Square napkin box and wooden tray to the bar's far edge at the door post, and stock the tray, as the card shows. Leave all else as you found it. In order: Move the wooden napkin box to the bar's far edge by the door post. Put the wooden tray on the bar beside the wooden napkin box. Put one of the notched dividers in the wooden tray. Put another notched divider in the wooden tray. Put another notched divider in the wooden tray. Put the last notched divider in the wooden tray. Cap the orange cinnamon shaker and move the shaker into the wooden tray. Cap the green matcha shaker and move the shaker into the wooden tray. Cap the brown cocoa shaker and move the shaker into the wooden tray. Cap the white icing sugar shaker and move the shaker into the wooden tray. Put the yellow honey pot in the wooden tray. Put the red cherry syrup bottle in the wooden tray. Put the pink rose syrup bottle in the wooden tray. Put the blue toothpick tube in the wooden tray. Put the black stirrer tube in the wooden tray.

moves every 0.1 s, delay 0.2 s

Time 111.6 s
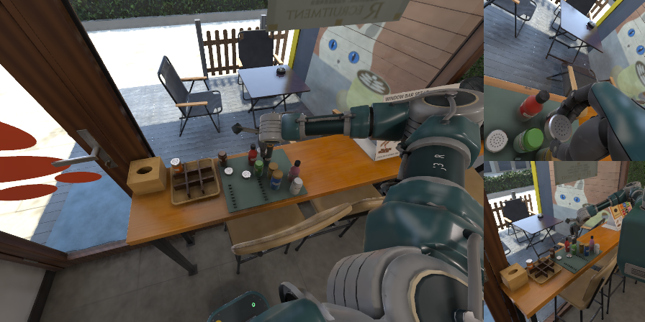C550 R518625374500600500513500599031t515525624i524572625m505570625r490543556l478542551e587547319 E475550

R499507498
Rt503528491i498483496
hold
hold
R500505498501501500500
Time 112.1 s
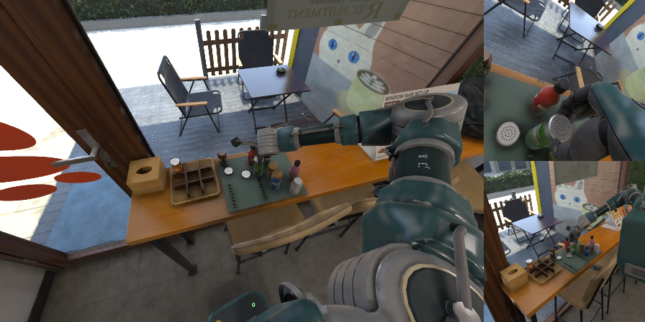C550 R516634374500600500508500600031t515525624i524572625m505570625r490543556l478542551e584550320 E475550

R500511497502501500500t502526491m501489496
R500513497
R499510499t502525492i498485496
R499506499
hold
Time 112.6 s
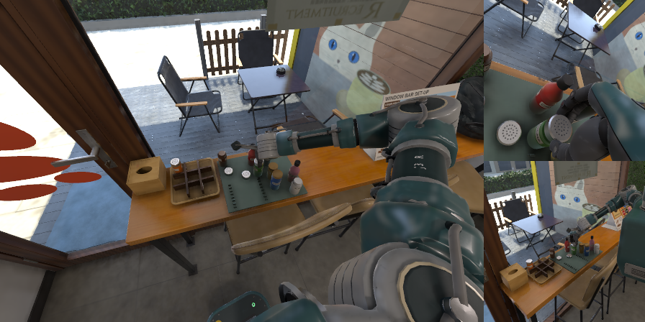C550 R517637373500600502509498600031t514524624i524571625m506570625r490543556l478542551e584552321 E475550

hold
hold
R500503498
R500505498
R499507498t504526492
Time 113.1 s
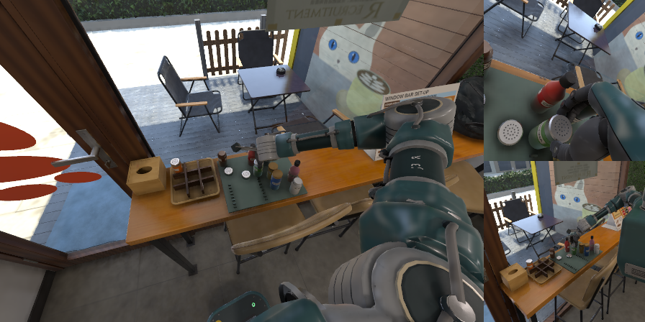C550 R517639374499600502509498600032t514524624i524571625m507570625r490543556l478542551e583552321 E475550

R499509498
Rt505527492i498485496
R500505498
R500493498t505529491i498484496
R500481498
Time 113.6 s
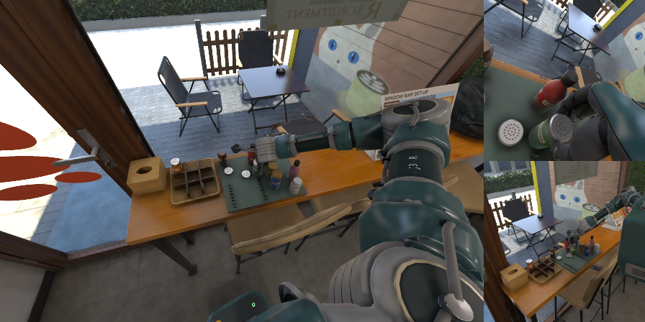C550 R516640374499600503509498600031t514524624i524571625m507569624r490543556l478542551e582553322 E475550

R499471498
R499471497e508488495
R499481497t504526491m499490497
R499492498
Rt504525492i497485496m499491498
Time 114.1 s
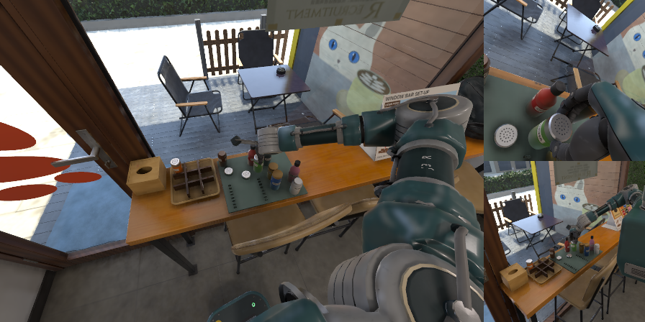C550 R517631373499600502509498600031t514524624i524572625m507569624r490543556l478542551e586550319 E475550

hold
hold
hold
R497488499500502500500t503523493i499486496m501492497
R492477500500504500500t503520495i499488497m501494498
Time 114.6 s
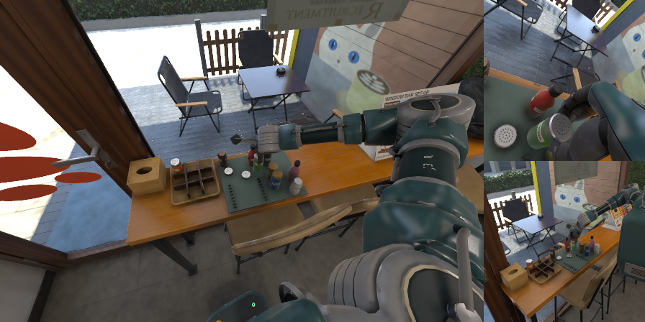C550 R517630373500600502509498600031t515524624i523572625m506569625r490543556l478542551e586549319 E475550

R479469502501506500500t502518495
R467470503501507500500m500495498e472488518
R455475506500507500500t501517496m500495499
R450482507500507500500t502518495m500494498
R447489507500506500500t502522494i498486497m500493498
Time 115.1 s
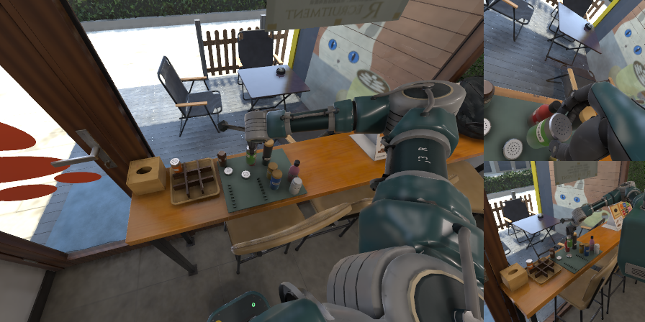C550 R507618375499600503518498598032t516524624i524572625m506569625r490543556l478542551e580545323 E475550

R446494506500505500500m500492498e448499520
R446498506500505500500t502523493e444500517
R446501507501505500500i499485496e444503513
R447506507501505500500t502522494e444509509
R449511506501506501500t502521494i498486496e445512505
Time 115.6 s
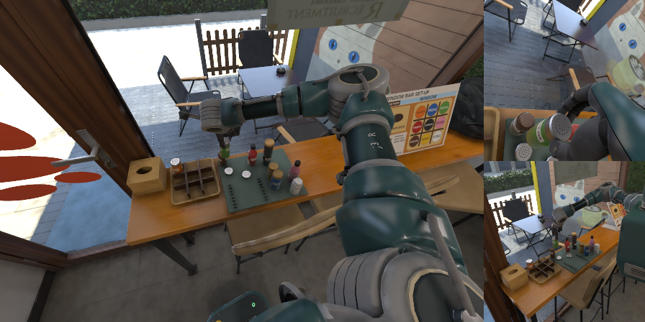C550 R480614378499600502528499596032t515524624i523572625m506569625r490543556l478542551e554543334 E475550

R456521505501507501500e448517502
R465526504501507501500t503519495i498488497m500494498e454520499
R479527502501506500500
R491521500501505500500
R498510499t502519495
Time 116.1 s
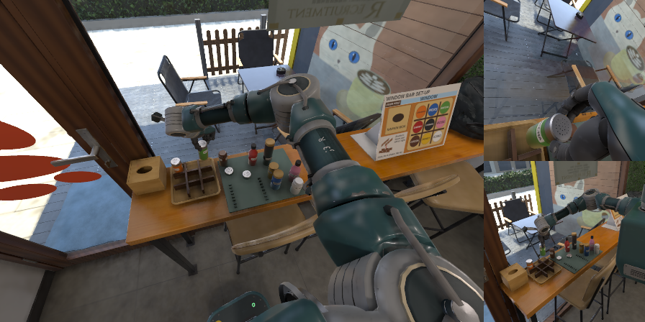C550 R458622382499600502539498592032t515524624i524572625m507569625r490543556l478542551e527548336 E475550

hold
hold
hold
R498505498499500498500
R498511498498500496500
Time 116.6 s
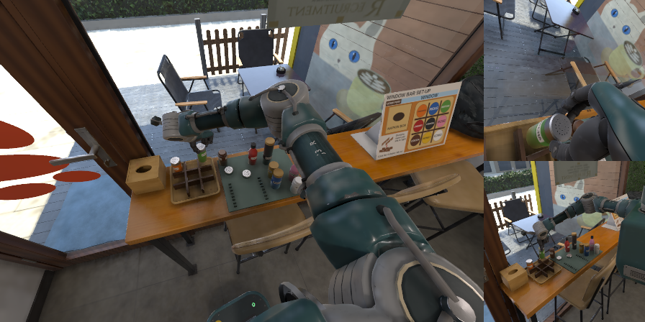C550 R457626382499600503542498591032t515524624i524572625m507569625r490543556l478542551e522552335 E475550

R499518498498500496500
R500522499
R500521498
R500515498
R500506498
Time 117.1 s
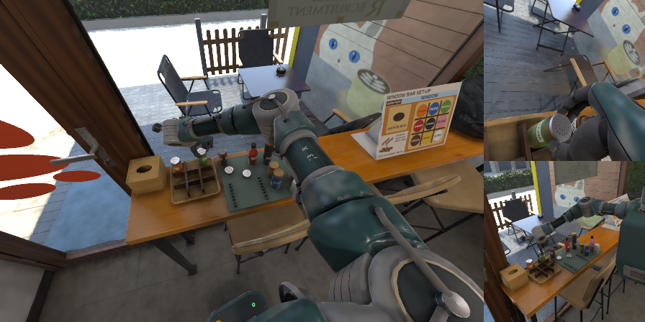C550 R457635382503600500542498591032t515524624i524572625m507569625r490543556l478542551e519556334 E475550

hold
hold
hold
Rt501515497i499491498m500495499
R500498499t500505499i500497499m500498499
Rt500499500i500501500m500501500
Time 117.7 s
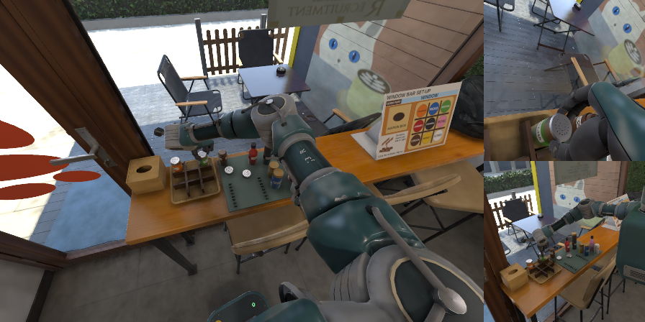C550 R457638382503600501542498591032t515524624i524572625m507569625r490543556l478542551e518559334 E475550

Ri500502500
R499499498t500499500i500502500m500502500
R499498498t500498500i500502500m500503500
R500491498500499500500t500494500i500505500m500507500r500499501l500499501
R501483499500497500500t500493500i500506500m500508500r500497503e506488502
